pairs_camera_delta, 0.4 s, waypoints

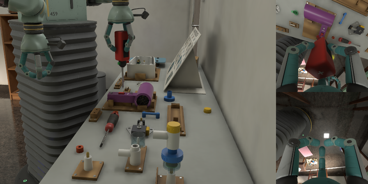R -336 -47 944, -1 95 31, -59 24 -77, 13, tips 0 -15 133, 13 7 132, -13 8 133. L -59 -165 1033, 1 95 32, 67 23 -71, 41, tips 0 26 145, 27 -16 146, -25 -14 145. Base. Camera 396, 1 -95 -31

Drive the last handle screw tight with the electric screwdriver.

R: position x=+0 y=+0 z=+0 grip=-1 thumb thumb_x=+0 thumb_y=+1 thumb_z=+0 index index_x=+0 index_y=+0 index_z=+0 middle middle_x=+0 middle_y=+0 middle_z=+0 | L: position x=+34 y=+2 z=-3 rotation rx=+0.1 ry=+3.5 rz=+0.6 grip=-15 thumb thumb_x=-1 thumb_y=-12 thumb_z=-5 index index_x=-34 index_y=+10 index_z=-18 middle middle_x=+31 middle_y=+11 middle_z=-16 | base forward=+0 left=+0 turn_left=+0.0
